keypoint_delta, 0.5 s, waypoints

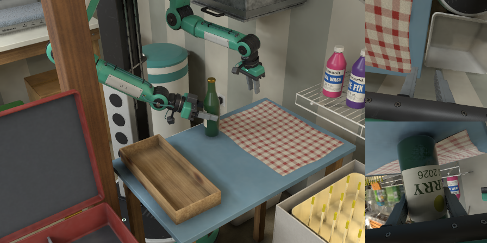R 79 796 1323, 95 32 -2, 3 -1 100, 59. L 261 832 1566, 16 98 11, -54 -1 84, 30. Base. Camera 1690, -2 53 85, 100 5 0

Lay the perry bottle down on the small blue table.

R499470499501499510500499490 L500500500 B500500500
